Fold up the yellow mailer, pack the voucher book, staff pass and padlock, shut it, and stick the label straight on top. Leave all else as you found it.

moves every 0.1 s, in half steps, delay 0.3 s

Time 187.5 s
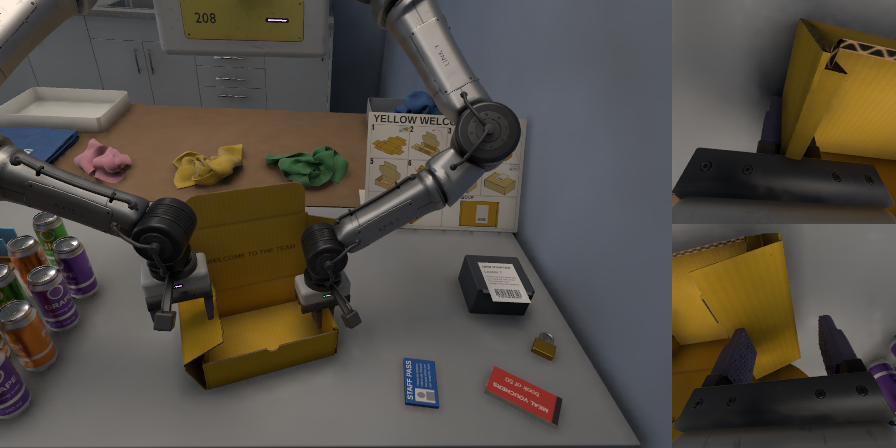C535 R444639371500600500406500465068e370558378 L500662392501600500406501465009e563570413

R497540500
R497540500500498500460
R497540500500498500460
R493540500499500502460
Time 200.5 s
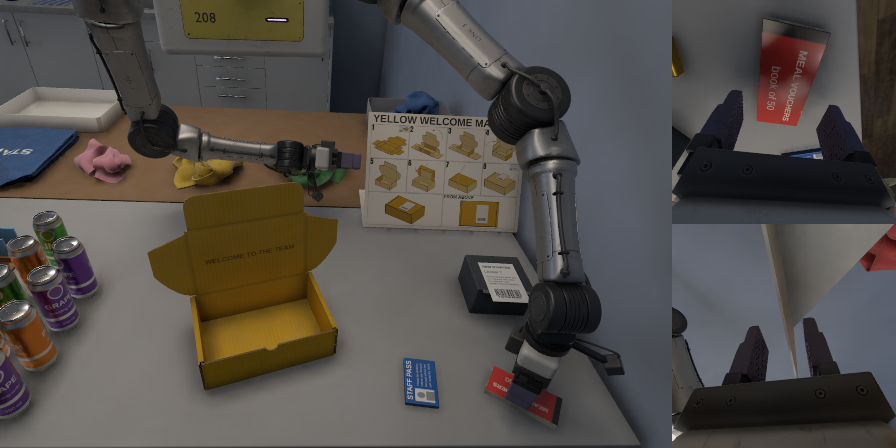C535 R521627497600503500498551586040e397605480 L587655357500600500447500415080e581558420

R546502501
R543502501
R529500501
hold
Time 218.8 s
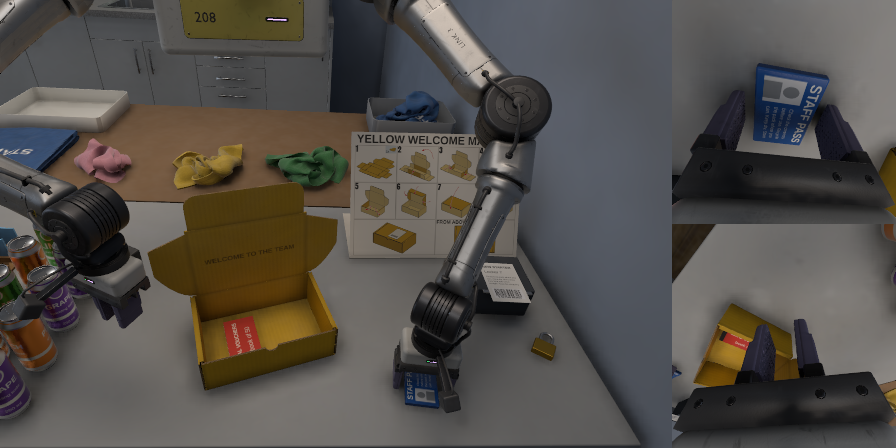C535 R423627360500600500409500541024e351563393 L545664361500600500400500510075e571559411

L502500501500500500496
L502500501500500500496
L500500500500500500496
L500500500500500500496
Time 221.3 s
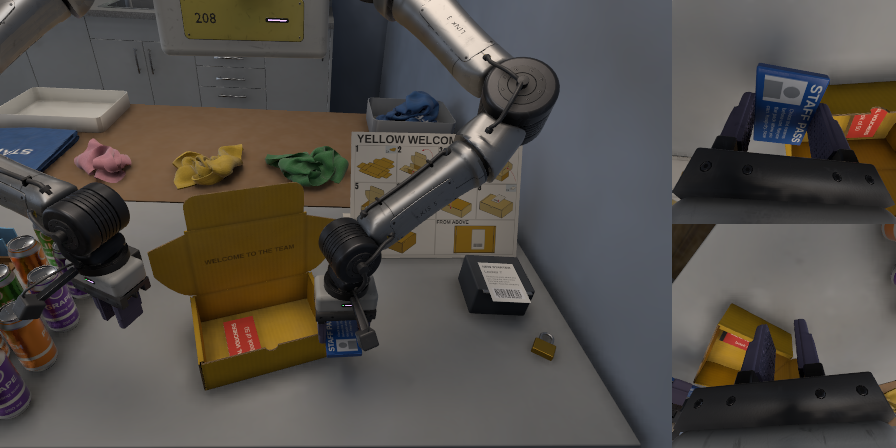C535 R423627360500600500409500541024e351564393 L506642369500600500401500488057e566551402

L377500525500480500500
L383500522500482500500
L425500515
L471500506499496502500
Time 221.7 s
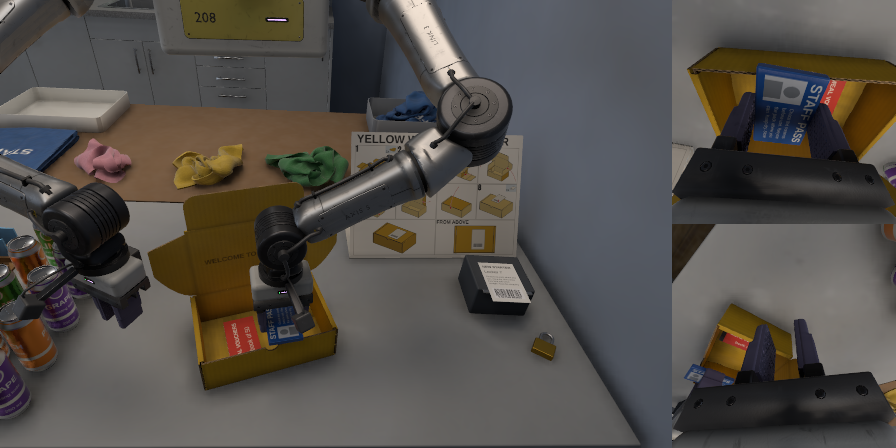C535 R423627360500600501409500541024e351564393 L480641374500600500404500474057e549558396

hold
hold
hold
hold
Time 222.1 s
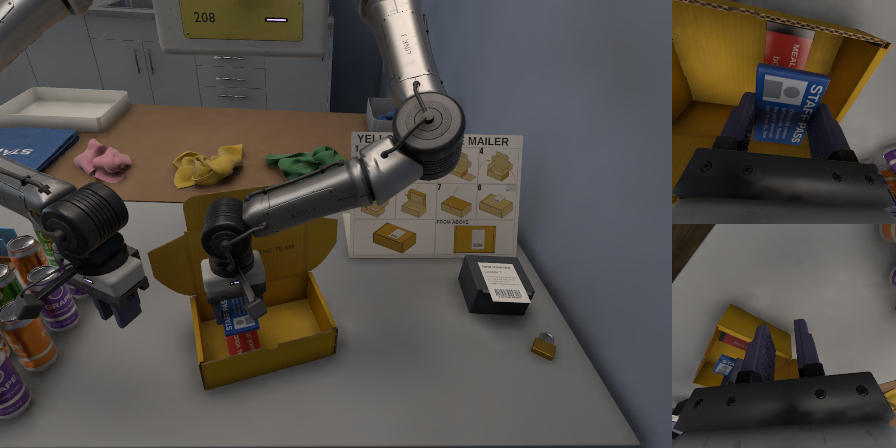C535 R423627360500600501409500541024e351564393 L463641377500600500406500466057e536562394

L502548501
L499594502
L498602506
L498572503500500500514
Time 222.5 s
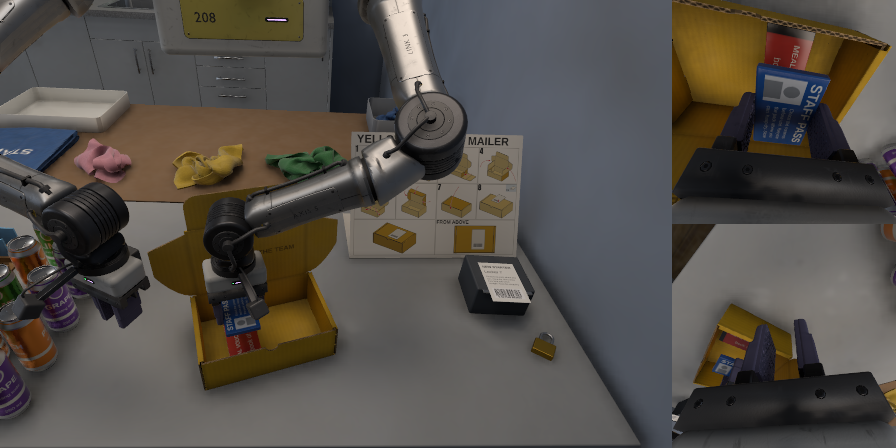C535 R423627360500600500409500541024e351564393 L464641377500600499406499465057e537562394

L503538500
L501514498
hold
hold
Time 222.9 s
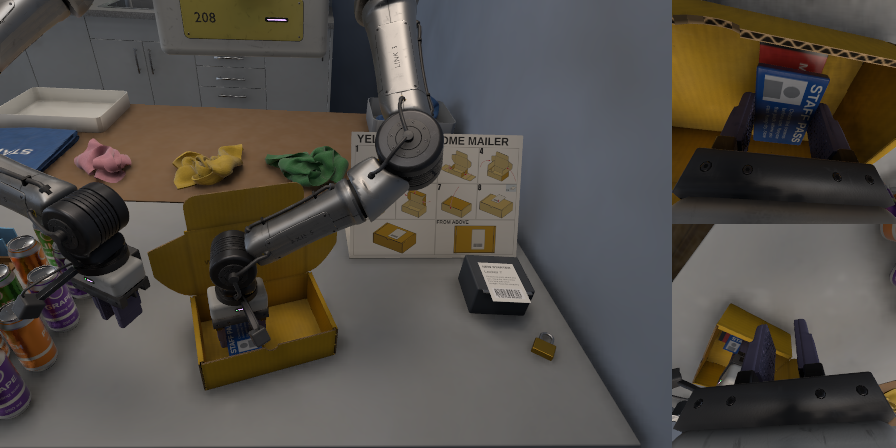C535 R423627361500600501409500541024e351564393 L464659377500600500406500465057e531571399

hold
hold
hold
L502448501500498500496e520470480
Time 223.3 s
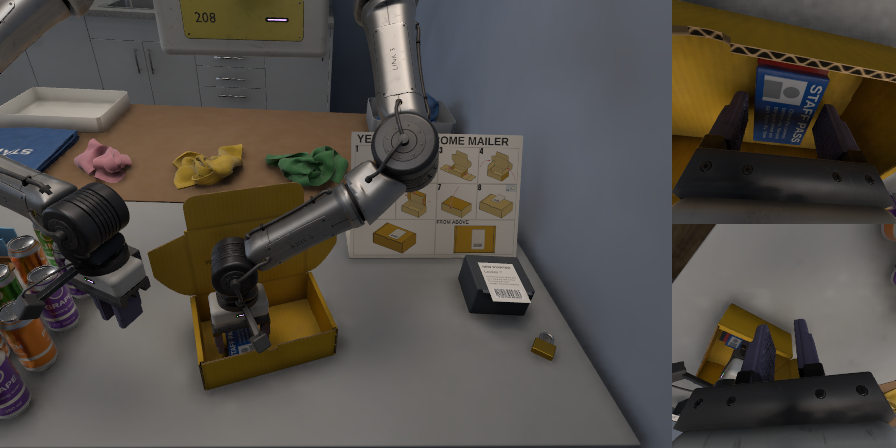C535 R423627360500600500409500541024e351564393 L464660377500600500406500465071e530572400

L507402500500496500500
L535396496500486500500
L566428501501470498500
L601462506501454498495
L624486505500444500500
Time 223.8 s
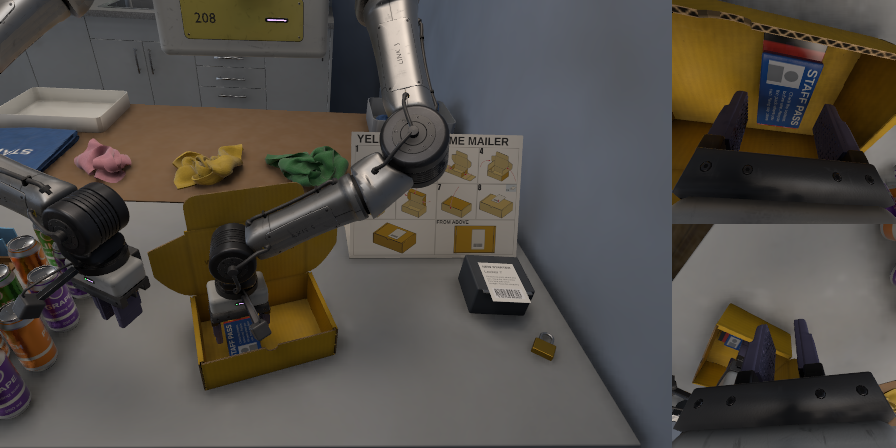C535 R423627360500600500409500541024e350564393 L465648377500600499407499463068e537564396

L638500503500440500500
L637502505502440501500
L636502506502440501500e601480562
L637500505500440500500e592474564
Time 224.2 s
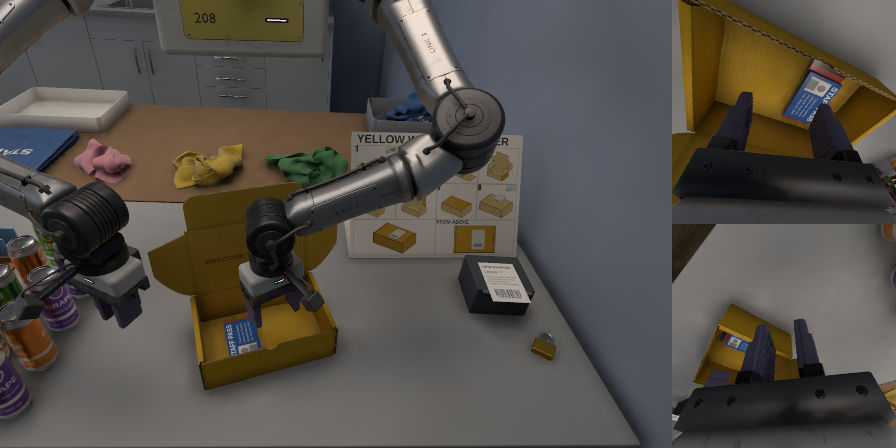C535 R423627360500600500409500541024e350564393 L482641377500600499421500439062e553561400

L636500502500440500500
L635500503501440498500
L635500503501440498500
L635500503500440500500
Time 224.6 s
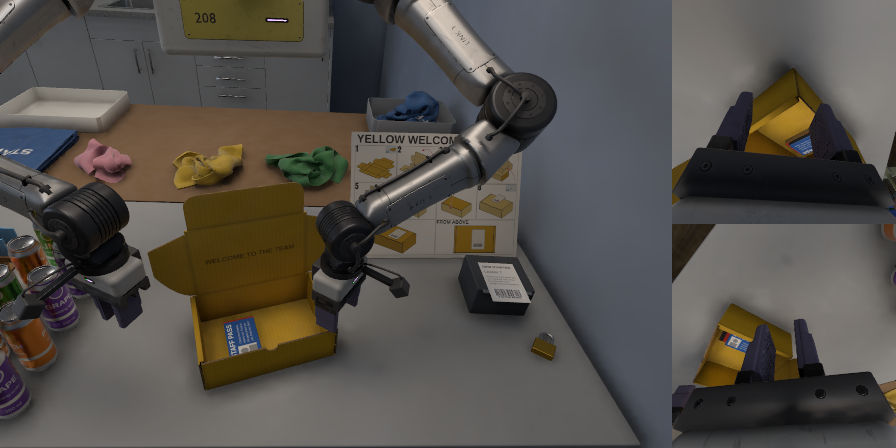C535 R423627360500600500409500541024e351563393 L514641378500600499458500409062e579556416

L636502502500440500500
L634506505500440500500
L633512504500440500500e533478546
L633520504500442500500
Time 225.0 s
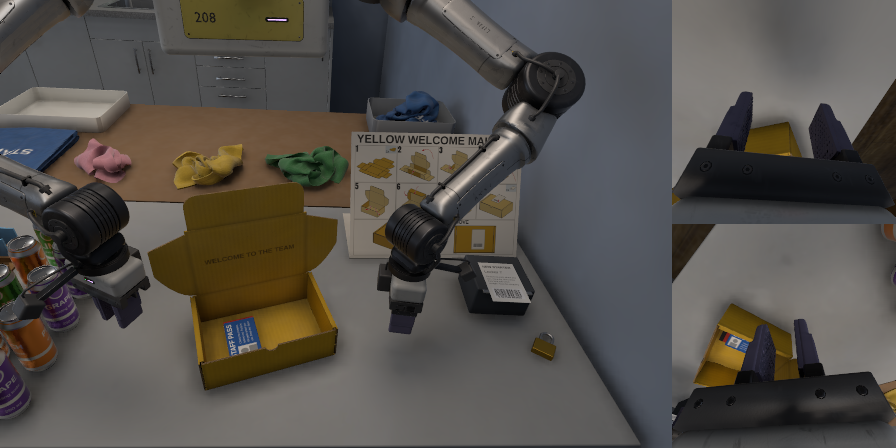C535 R423627360500600500409500541024e351564393 L538641379500600500495500400062e589552427

L632526501498442499500
L631532503501442498500
L630534504500442500500
L630536504500442500500
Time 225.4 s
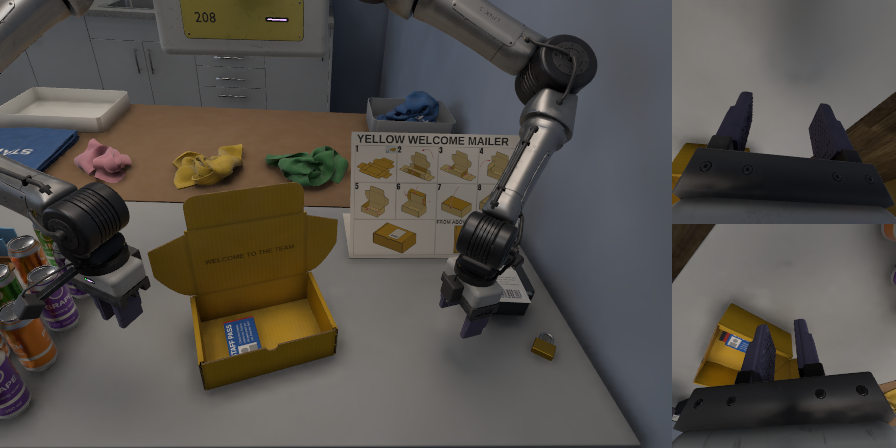C535 R423627360500600500409500541024e351563393 L566643380500600500536500407062e596548438

L631534503498442499500
L621532503500446497500
L578520501500466497500e486516485
L529510501
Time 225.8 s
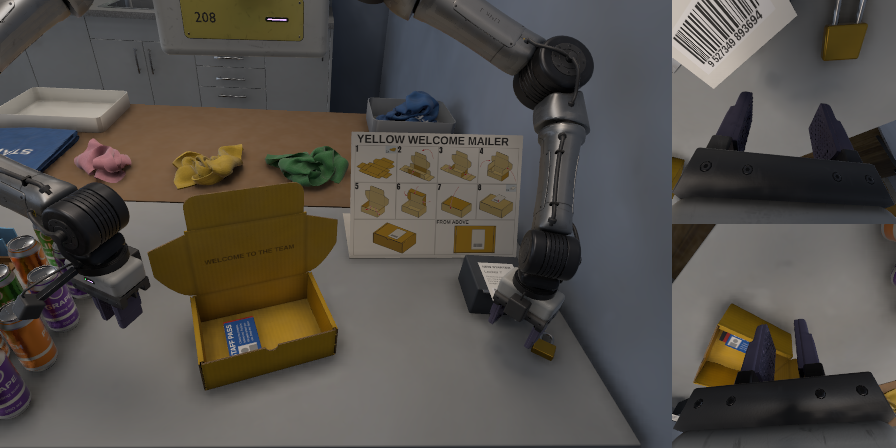C535 R423627360500600500409500541024e351563393 L596651380499600501575501434062e596552441

hold
hold
L497500500500500500500
hold
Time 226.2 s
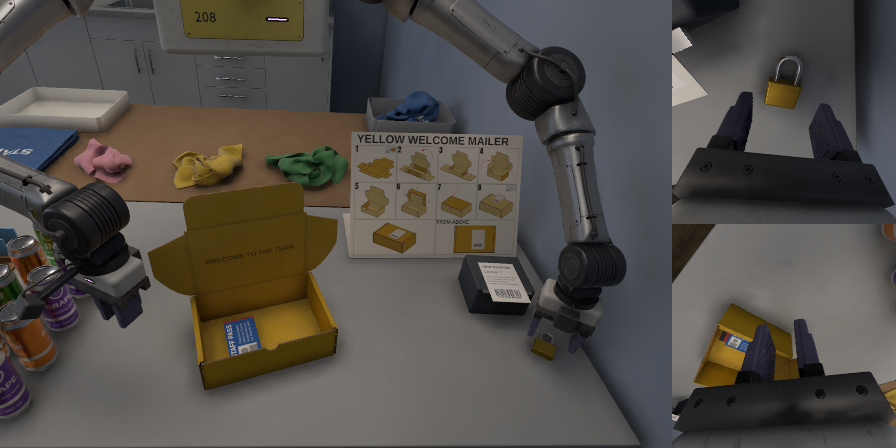C535 R423627360500600500409500541024e351563393 L610655381500600500587500450062e594554440

L497514498500502500500
L493540495500508500500
L491554496502508501500
L494544498
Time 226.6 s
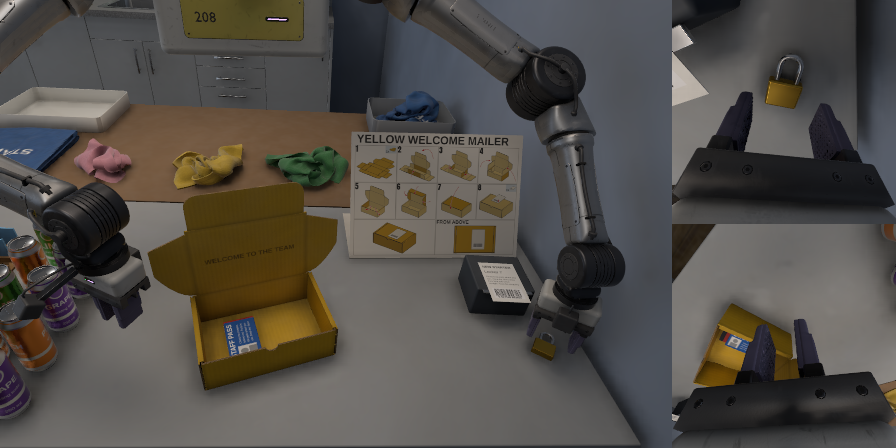C535 R423627360500600500409500541024e351563393 L610655381501600500587500450062e595554440

L500524500
L503508500498500499500
hold
hold
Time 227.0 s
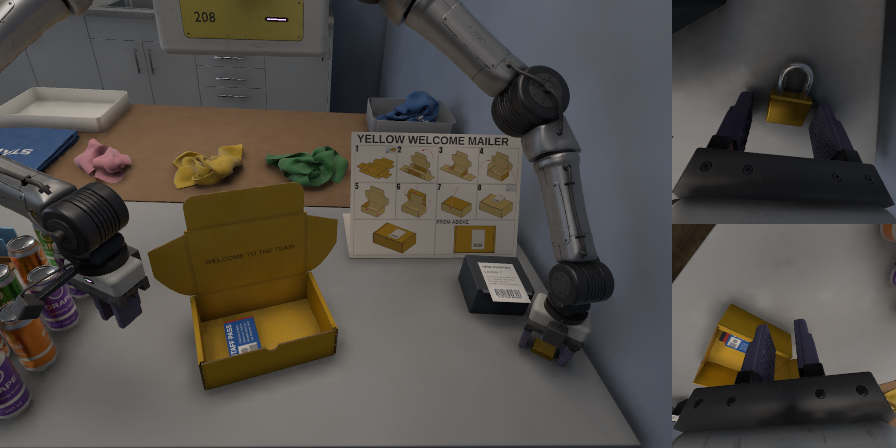C535 R423627360500600500409500541024e351563393 L608664380500600501585501447062e589561436

L500500500500500500496
hold
hold
L500500500500500500496
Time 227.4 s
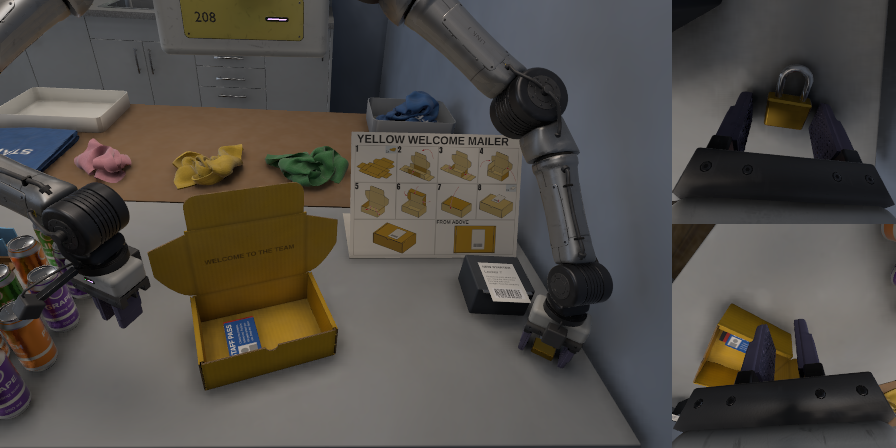C535 R423627360500600500409500541024e351563393 L608664380500600500585500447062e588562436

hold
L500500500500500500496
hold
L500500500500500500496
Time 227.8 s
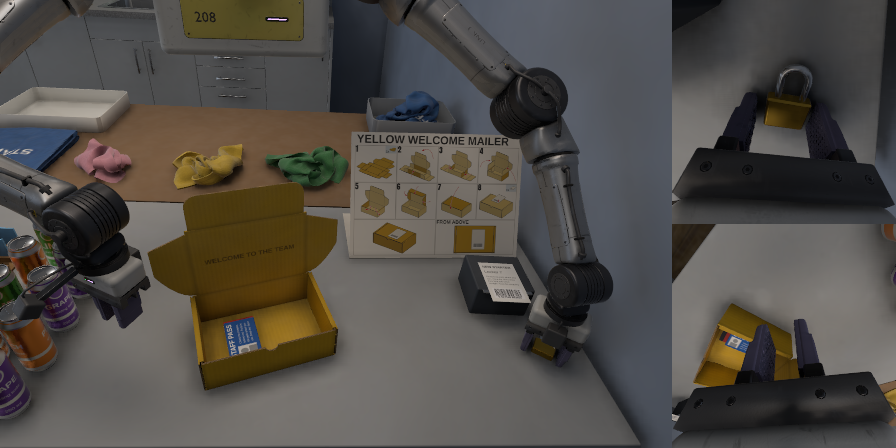C535 R423627360500600500409500541024e351563393 L608664380500600500585500447055e588562436

hold
L500500500500500500496
hold
L500500500500500500496
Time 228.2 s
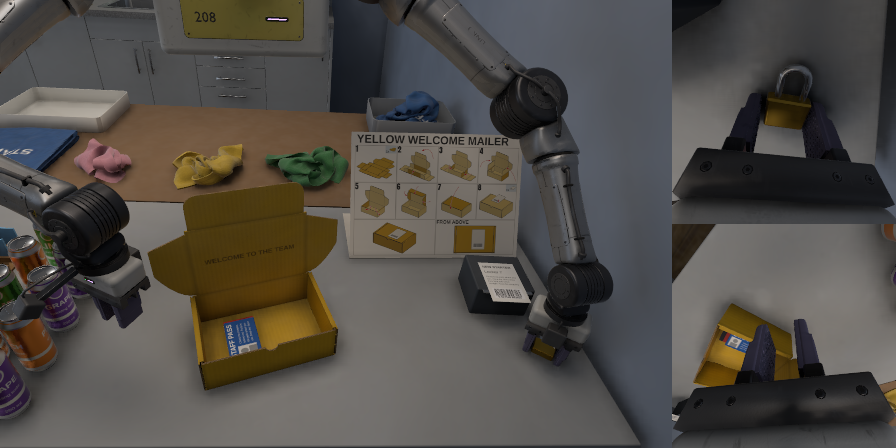C535 R423627360500600500409500541024e351563393 L609664380500600500585500447047e588562436

hold
L500500500500500500496
hold
L500500500500500500496
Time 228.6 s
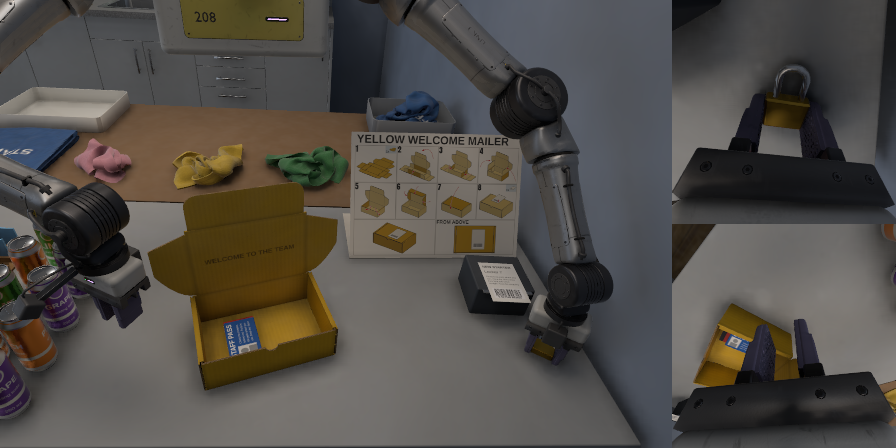C535 R423627360500600500409500541024e351563393 L609664380500600500585500447040e588562436

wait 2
L500448500
L497398500500504500500
L487382501500510500500
L460406501502518501500e543432533
L418444501502538501500e524456515
L393472502502556501500e510478503
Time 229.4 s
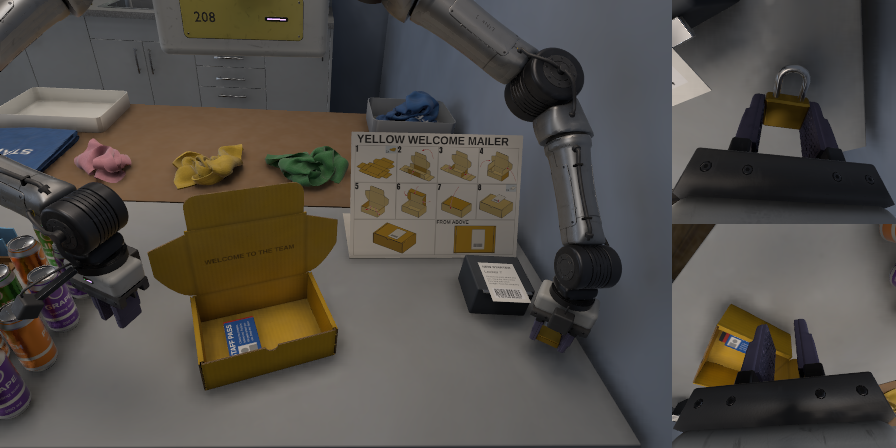C535 R424627360500600500409500541024e351563393 L608649380501600500583499444040e597550442

L377490503500566500500e499498494
L370496506500568500500e493504485
L366500505499566502500e487510476
L367500503500566503500e482514467
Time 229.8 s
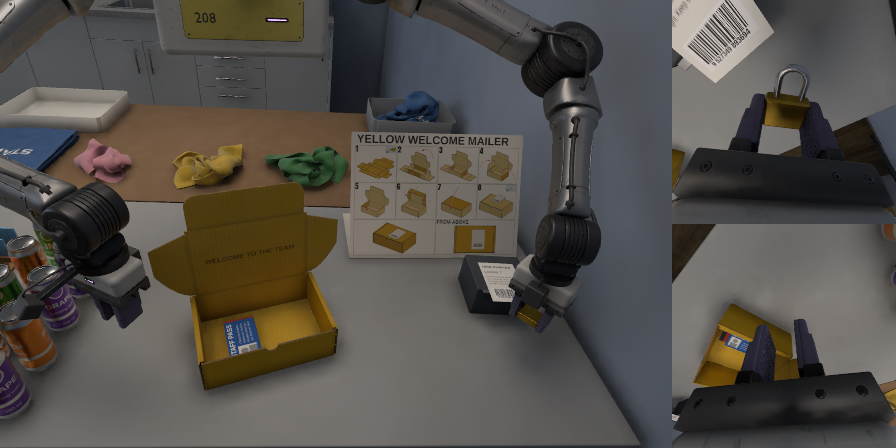C535 R423627360500600500409500541024e350564393 L588641381501600500559500419040e600545444

L370500503502566501500e476518461
L370500503500566500500e471522455
L370500506500566500500e466524451
L370500506500566500500e459524444
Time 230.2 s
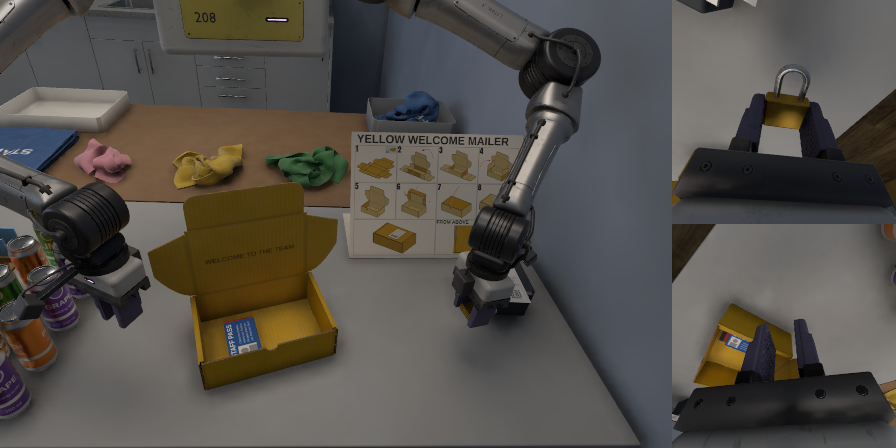C535 R423627360500600501409500541024e351564393 L564641382500600500521500402040e598546440

L370500503500566500500
L370500503500566500500
L369498505502566501500
L369498505502566501500
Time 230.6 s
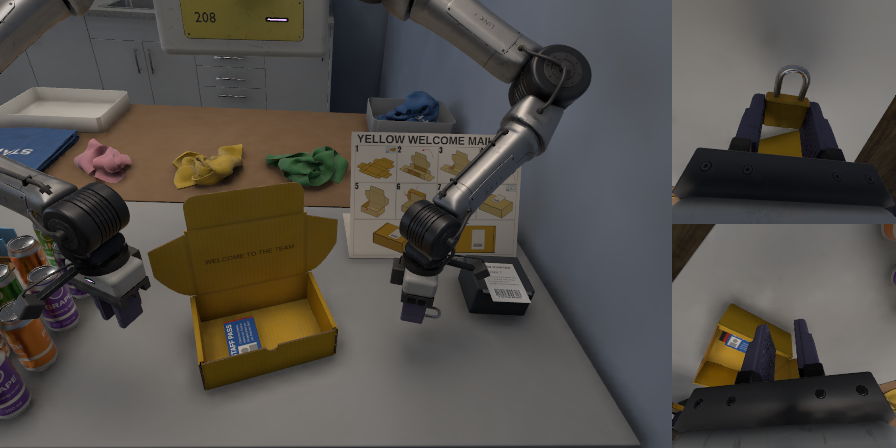C535 R423627361500600501409500541024e351564393 L538641383501600500474500403040e591551430

L369500505500566500500
L370500506500566500500
L370500506500566500500e404512431
L379500504499562502500
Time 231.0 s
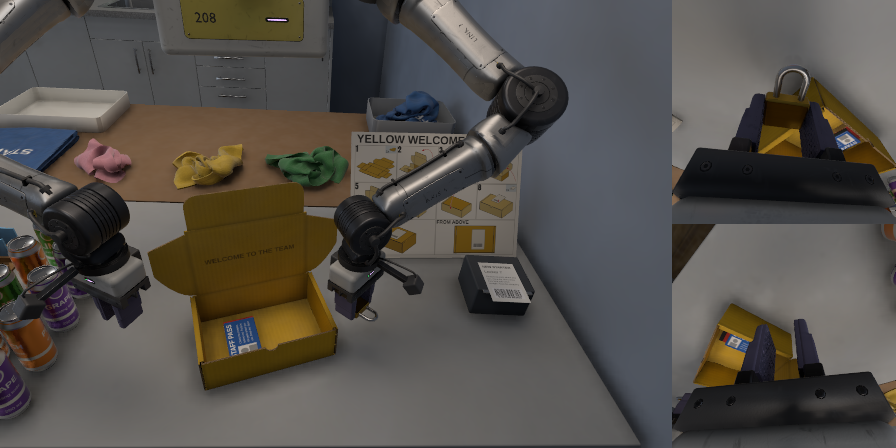C535 R423627360500600500409500541024e351564393 L507641384500600500429500430040e574558413

L421498500499540502500
hold
L502498501500502500500
hold
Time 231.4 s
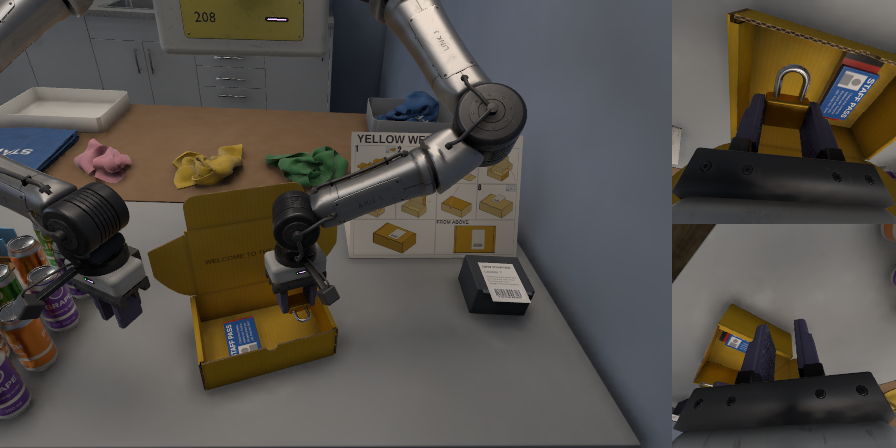C535 R423627360500600500409500541024e351563393 L484642384500600499407500464040e556560401

L500506500
L500536500
L501568498
L500584500
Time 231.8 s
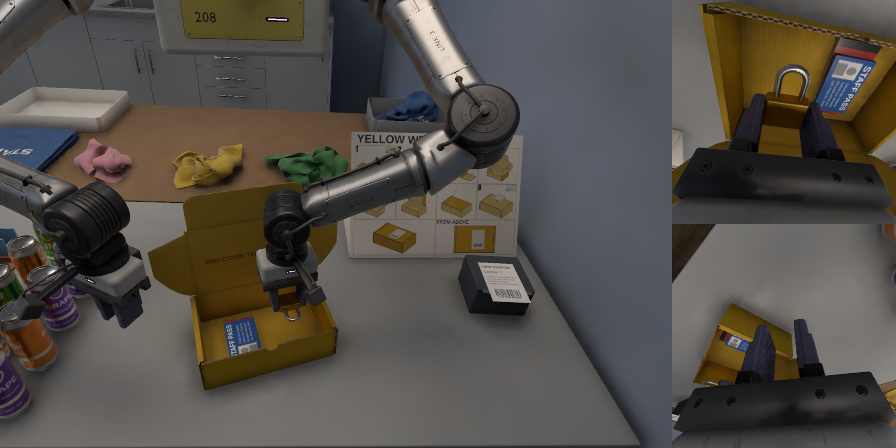C535 R423627360500600500409500541024e351563393 L484642385500600499406500465040e556560401

L500580500
L500564500
L500546500500500500513
L500524500
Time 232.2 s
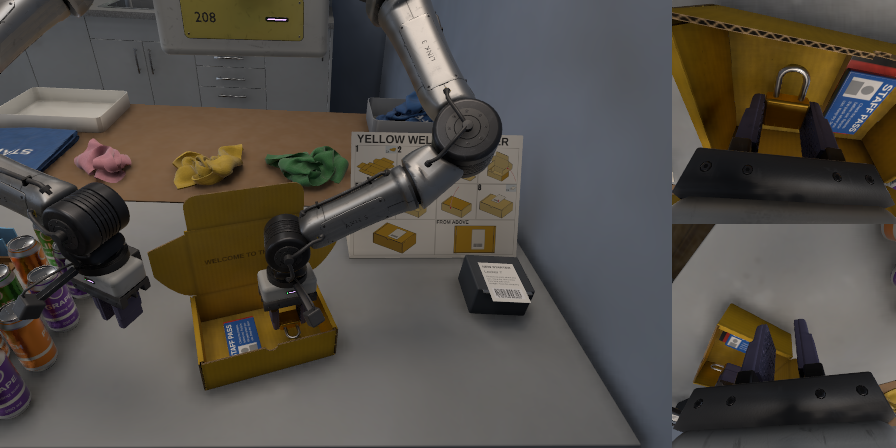C535 R423627361500600501409500541024e351563393 L484655384500600500406500465040e552566403

hold
hold
hold
hold
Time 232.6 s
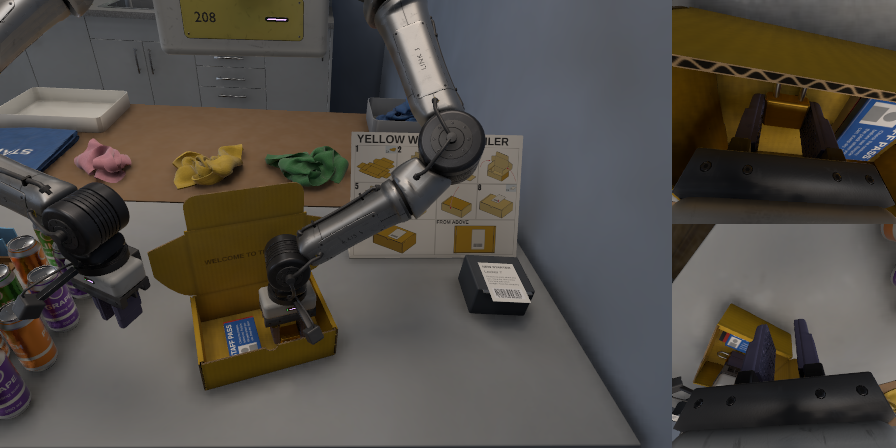C535 R423627360500600500409500541024e351563393 L484664384500600500406500465050e548571406

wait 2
L500452500500498500500
L500410500500496500496
L507406497502488501500
L510434503506478502500
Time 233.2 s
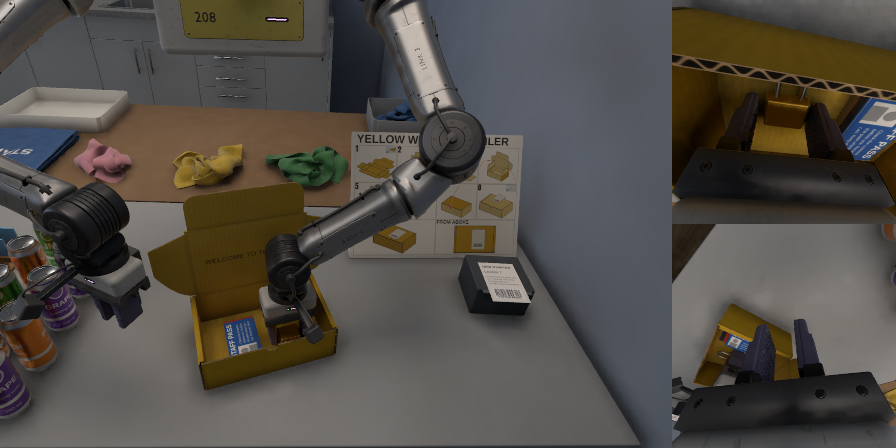C535 R423627360500600500409500541024e351563393 L484663385500600500406500465053e550570405

L516454509512462504500e534480504
L526464509514446505496
L536474508515438506500
L542482513518436506496
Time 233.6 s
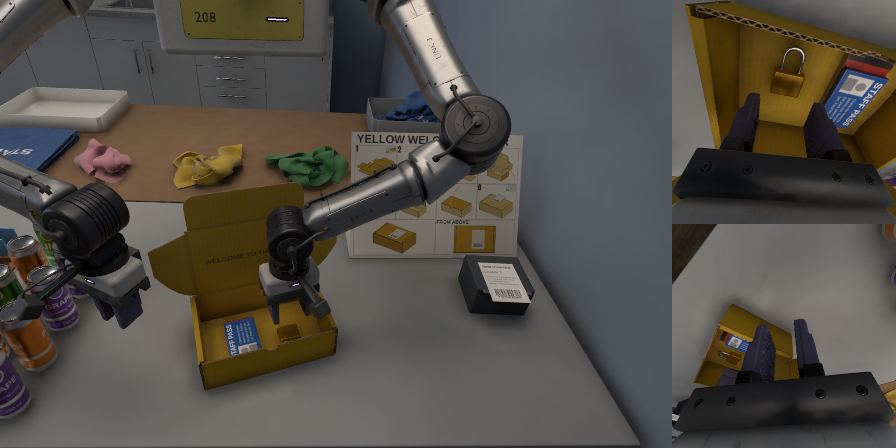C535 R423627360500600500409500541024e351563393 L485647385499600501409500458049e556564404

L544490514518438506500
R499500502502504501500 L543496511515438506496
R499498509507524500500 L542500510515438506500
R497496515514548500476 L539500511515436506496
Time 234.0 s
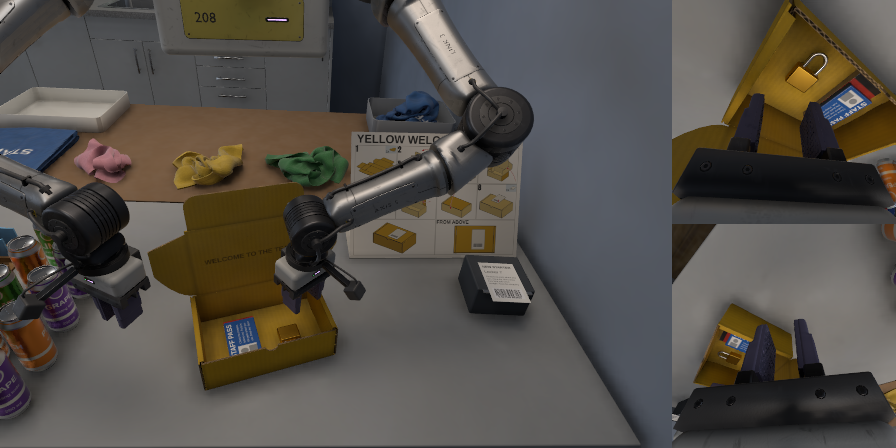C535 R423627360500600500409500541024e351564393 L493641387492599512438504421041e568563411

R496496519518562498500 L537500510517436504500
R497496518518564498500 L536500511515438506496
R497496518518564498500 L537500510515438506500e537494541
R497494518519564501500 L539498511515438506496
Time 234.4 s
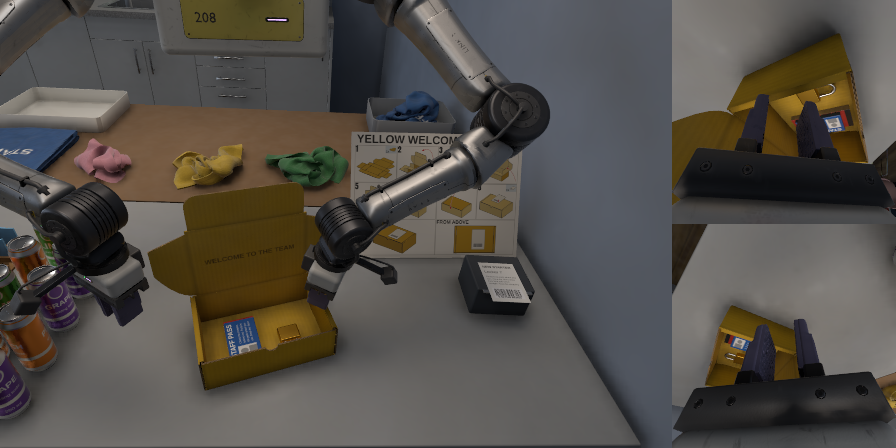C535 R423627362501600507420496560022e350565395 L501641389481597516479512403033e576564420

R499494519519564501500 L537496510515436506500
R499494519520564500500 L534494514517438507496
R499496519518564498500 L529490518517438507500
R497496518518564498500 L524486517515438506496
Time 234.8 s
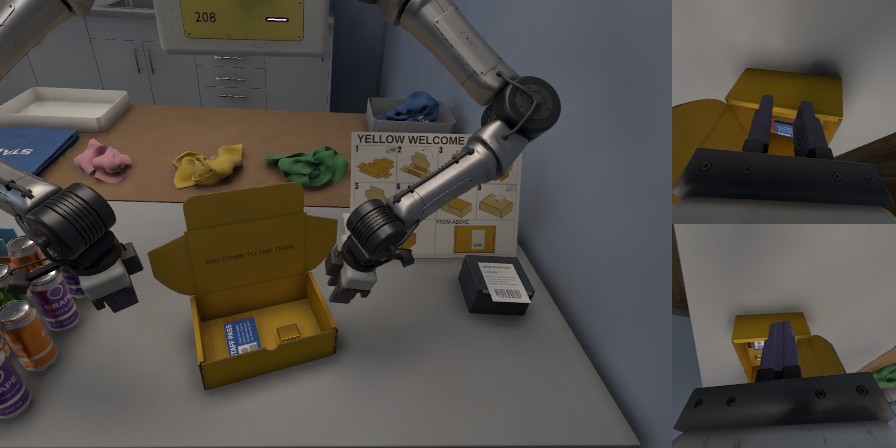C535 R422626366506598517450488586000e349567397 L508640391471594516516521404025e582563427

R498494516517564500500 L519484521515436506500
R498494516519564501500 L515480523515438506496
R498494516520564500500 L509476526515438506500
R497496515518564498500 L505472528515438506497
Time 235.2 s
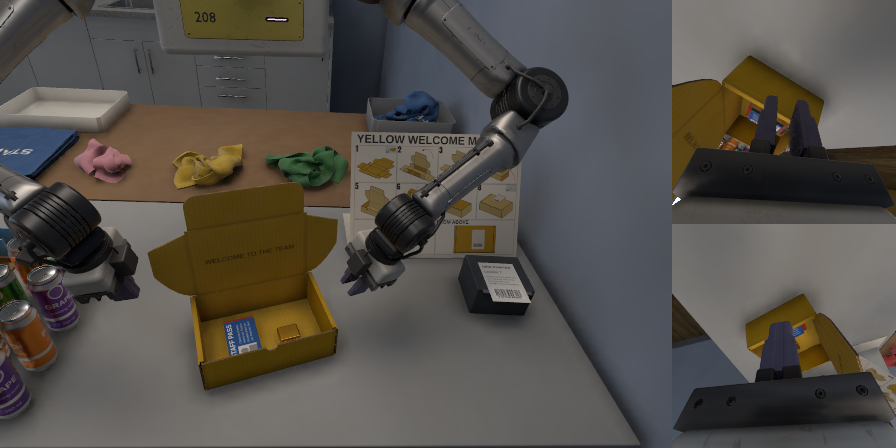C535 R422625370518595525499474597000e345569403 L515638395459591510559535427017e590561439

R497496515518564498500 L498468533517436507500e524480542
R500494514518564498500 L496464536517436507497
R500494514520564500500 L496462536515438506500
R500494514520562500500 L495462538515438506497
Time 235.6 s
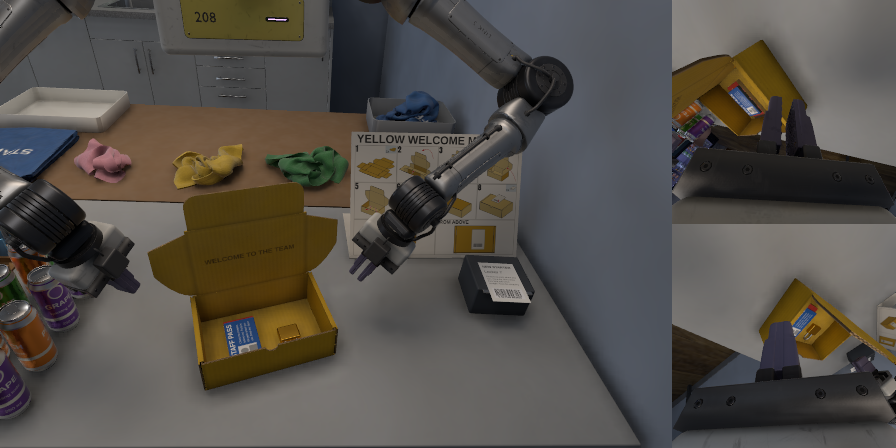C535 R422623373529592527536464586000e342570407 L516634399454589502580543459009e595559447

R498496513518562498500 L495462538517436507500
R499496512517560500500 L496464536515440506500
R499498509512540501500 L498478523510462503500
R500498503 L499492509
